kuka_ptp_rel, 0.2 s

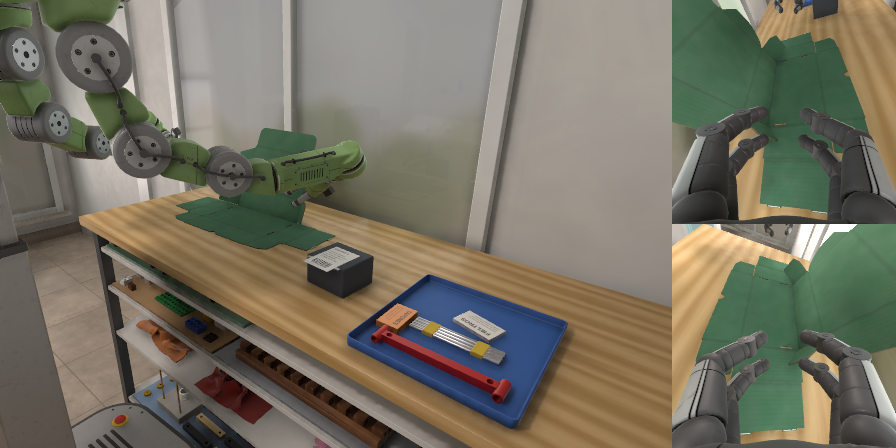R joints 25 18 39 39 105 -131 25, 601 -216 142, 19 82 -55, 95 -2 30, 35, tips 19 -25 147, 18 26 147, -18 25 147, -18 -25 146. L joints 27 21 31 47 108 -134 28, 599 225 142, 20 -82 -54, -95 -2 -31, 35, tips 18 25 146, 18 -26 146, -18 -26 147, -18 25 146. Torso joints 735. Base. Camera -317 -994 508, 77 53 -36, 58 -81 3

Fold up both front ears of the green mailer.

R: PTP_REL {A1 -0.58, A2 0.17, A3 -0.14, A4 0.82, A5 -0.23, A6 -3.27, A7 -4.81}
R: GRIP(34.6)
L: PTP_REL {A1 -0.57, A2 0.85, A3 -0.41, A4 -0.13, A5 0.50, A6 -3.83, A7 -5.11}
L: GRIP(34.7)
